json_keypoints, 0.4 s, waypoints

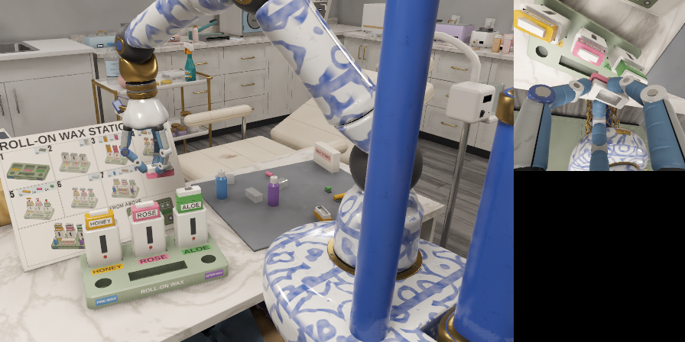R 491 207 242, -3 -5 -100, -27 -96 5, 23, tips 0 -19 146, 17 10 147, -17 10 146. Base. Camera -368 572 622, 74 -55 -39, -59 -81 1
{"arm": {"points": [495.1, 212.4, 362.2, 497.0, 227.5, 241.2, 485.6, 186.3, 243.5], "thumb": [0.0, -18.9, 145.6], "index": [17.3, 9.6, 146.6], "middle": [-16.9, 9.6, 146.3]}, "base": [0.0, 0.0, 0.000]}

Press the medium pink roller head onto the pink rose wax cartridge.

{"arm": {"points": [503.4, 235.5, 337.1, 502.8, 244.8, 216.6, 496.7, 217.2, 217.9], "thumb": [0.0, -13.0, 142.8], "index": [4.0, 4.9, 140.6], "middle": [-5.2, 4.4, 140.9]}, "base": [0.0, 0.3, 0.000]}
